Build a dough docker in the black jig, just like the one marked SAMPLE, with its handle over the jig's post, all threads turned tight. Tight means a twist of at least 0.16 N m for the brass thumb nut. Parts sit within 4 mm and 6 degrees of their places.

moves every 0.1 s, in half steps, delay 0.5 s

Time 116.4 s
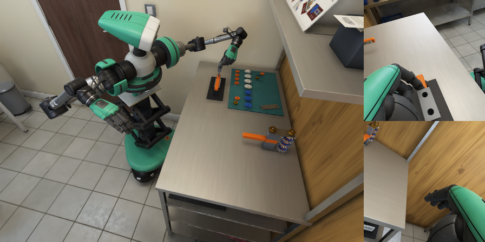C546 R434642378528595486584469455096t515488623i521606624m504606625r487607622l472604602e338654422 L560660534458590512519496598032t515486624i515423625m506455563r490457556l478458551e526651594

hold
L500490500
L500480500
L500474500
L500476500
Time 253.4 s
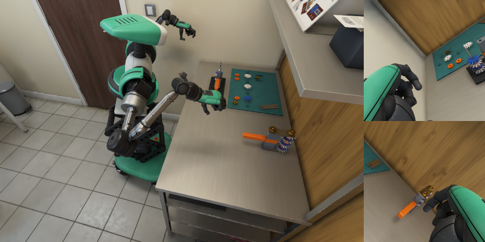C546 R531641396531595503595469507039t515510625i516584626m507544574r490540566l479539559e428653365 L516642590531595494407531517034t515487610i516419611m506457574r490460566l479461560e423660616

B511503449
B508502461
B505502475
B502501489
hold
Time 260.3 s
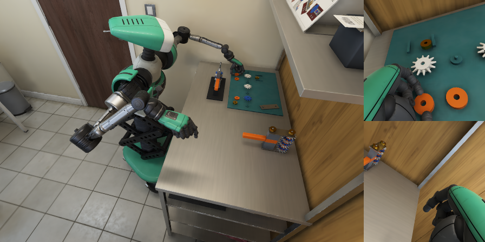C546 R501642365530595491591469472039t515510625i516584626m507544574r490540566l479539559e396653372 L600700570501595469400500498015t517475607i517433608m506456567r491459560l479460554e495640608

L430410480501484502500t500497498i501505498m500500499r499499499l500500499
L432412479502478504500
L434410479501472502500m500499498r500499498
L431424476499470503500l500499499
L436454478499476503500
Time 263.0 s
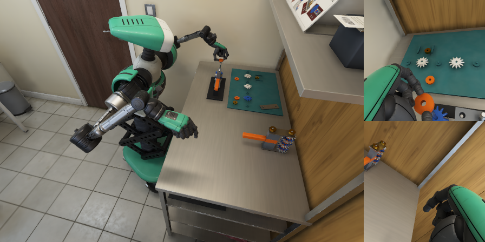C546 R501642365530595491591469472039t515510625i516584626m507544574r490540566l479539559e396653372 L564663551509594468405498470015t517475606i517433608m506456567r490459560l478459555e478656611

hold
hold
L500520500
L501542502
L499566503e470516499
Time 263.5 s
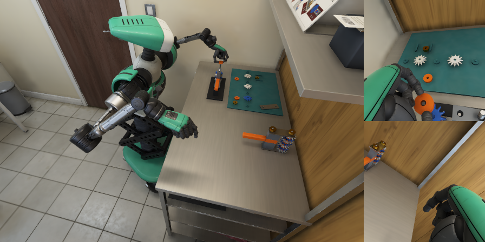C546 R501642365530595491591469472039t515510625i516584626m507544574r490540566l479539559e396653372 L564666551509594467405498470015t517475606i517433608m506456567r490459560l478459555e477657611

L501574502e469512500
L500564500
L500544500
L500520500
hold
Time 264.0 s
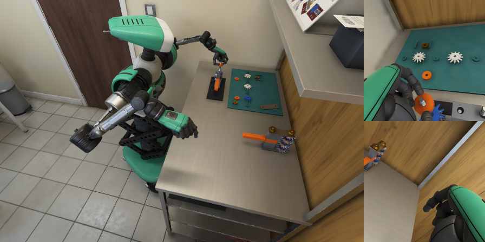C546 R501642365530595491591469472039t515510625i516584626m507544574r490540566l479539559e396653372 L564674551509594467405498470015t517475606i517433608m506456567r490459560l478459555e474659611

hold
hold
L500500500t500500501i500503501m500500501
Lt502505508i499495510m500500502r500500501
Lt499516516i497479517m500500504r500500502l501501501
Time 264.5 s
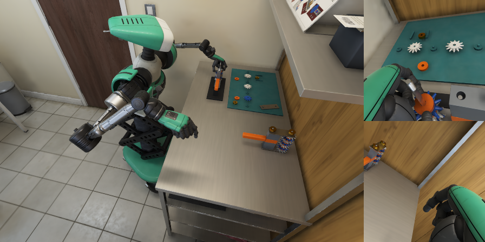C546 R501642365530595491591469472039t515510625i516584626m507544574r490540566l479539559e396653372 L564684551509594467405498470015t517475606i517433608m506456567r490459560l478459555e470661611

Lt498527516i497468514m500500505r500501504l501501502
Lt498528509i498468507m500500505r500501505l501502503
Lt500521501i501485499r500501503l500501503
Lt500510498i502493498r500500502
Lt499505499i501496499
Ll500500501
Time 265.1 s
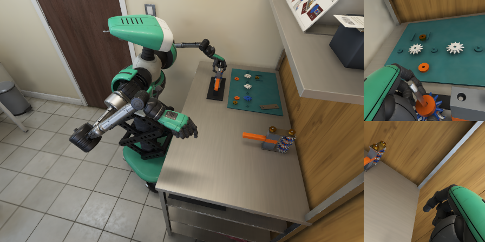C546 R501642365530595491591469472039t515510625i516584626m507544574r490540566l479539559e396653373 L564684551509594468405499470041t516491623i514412626m506456571r490459562l479460556e470661611

L501488502
L501470502
L500446500
L497420499
L497402499
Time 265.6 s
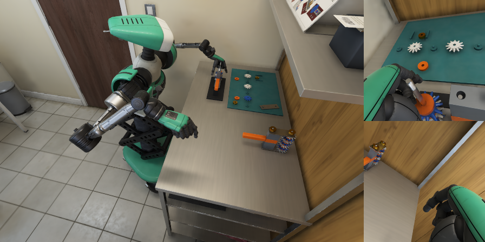C546 R501642365530595491591469472039t515510625i516584626m507544574r490540566l479539559e396653372 L564684551509594467405498470071t515512623i515396624m506456574r491460566l479461559e470661611

L500394500
L513402496500506500500t500490502i500505502
L534422488499516498500t500484502i500511502
L557466481497526499500t500485501i500511501
L575516477496532500500t500491500i500511500
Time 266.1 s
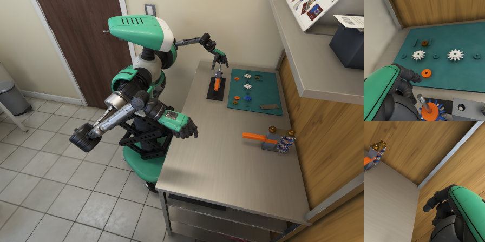C546 R501642365530595491591469472039t515510625i516584626m507544574r490540566l479539559e396653372 L564669551509594467405499470072t515513623i515395624m506456574r491460566l479461559e475658611

L584550477495536498500t500499500i500503500m500500499
L586562476494536496500t500499500m500500501
L587564473494536496500i500501500m500500501
L587566473495536498500t500494500i500506500m500500499r499500499l500499499e560444473
L587566473495536498500t500492500i500508500m500500497r500500497l501500497e572452461
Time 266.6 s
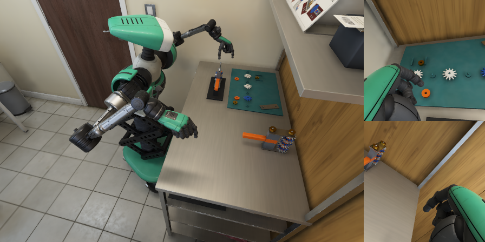C546 R501642365530595491591469472039t515510625i516584626m507544574r490540566l479539559e396653373 L574655547503594465401498486048t515496625i515408626m506456574r491460566l479461559e487645610

L588568475495536498500t500501500i500501500m500500499r500500501l500500501
L586564476495536498500m500500501r500500501
L585562479495534498500l500500502
L573556480496528497500
L555546485496522497500
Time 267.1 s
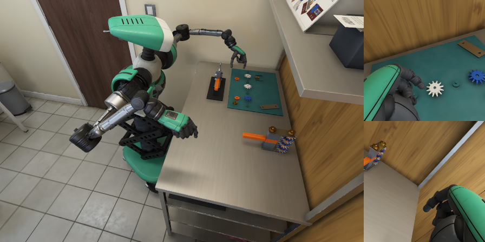C546 R501642365530595491591469472039t515510625i516584626m507544574r490540566l479539559e396653372 L596671541491592462402498519041t515491625i515414626m506456573r490460565l479461558e501631604

L533528491497514499500
L513512496
hold
hold
hold
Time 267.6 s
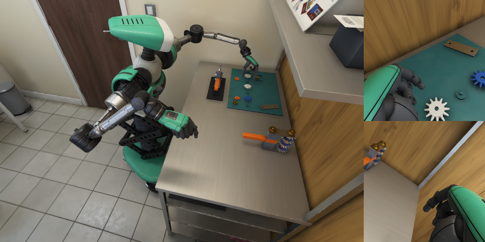C546 R501642365530595491591469472039t515510625i516584626m507544574r490540566l479539559e396653372 L615685535480591463411499546046t515495625i515412626m506456574r490460566l479461560e523631584

L496514497
L493526490
L489536486
L489540486
L492538488
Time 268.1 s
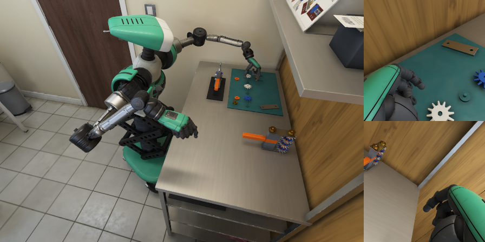C546 R501642365530595491591469472039t515510625i516584626m507544574r490540566l479539559e396653372 L617687534479591463413500549046t515495625i515412626m506456574r490460566l479461560e525632582

L495530494
L498524496
L500520500
L501514502
hold
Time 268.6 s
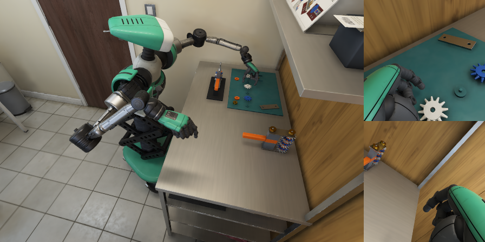C546 R501642365530595491591469472039t515510625i516584626m507544574r490540566l479539559e396653372 L615696532479591463413500549046t515495625i515412626m506456574r490460566l479461560e525635582

hold
Li500501500
Lt500497500i500503500
hold
Li500503500
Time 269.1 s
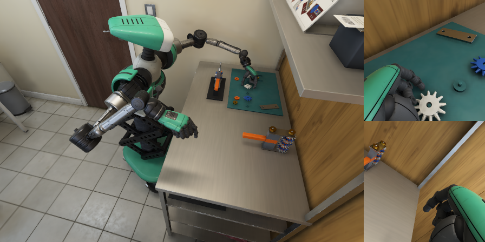C546 R501642365530595491591469472039t515510625i516584626m507544574r490540566l479539559e396653372 L615700531479591463413500549046t515495625i515412626m506456574r490460566l479461560e525636582

Lt500498500i500503500
Lt500498500i500504500
Lt500498500i500504500
Lt500497500i500504500
Li500505500
Lt500497500i500505500
Lt500497500i500506500
Lt500496500i500506500
Lt500500499i500502500
